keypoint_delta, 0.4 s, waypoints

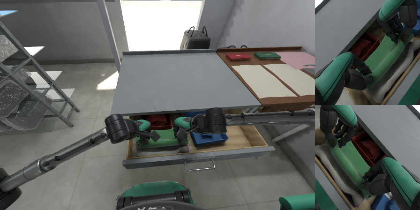R 101 482 208, -4 97 -23, -46 18 87, 3, tips 15 35 125, 20 52 126, 3 52 125, -13 48 122, -28 49 109. L -42 484 197, 10 97 -21, -30 -17 -94, 2, tips 15 -37 125, 19 -54 126, 4 -54 125, -12 -47 122, -28 -49 110. Base. Head -5 42. Camera 1268, 1 77 63, 100 -1 0

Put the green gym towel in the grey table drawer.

R502511494498498496502498488t504532486i499480491m502492496r500499499l500501500 L502511494501498496499498488t503471487i500516493m501508496r500500500l500500500 B500500500 E500501
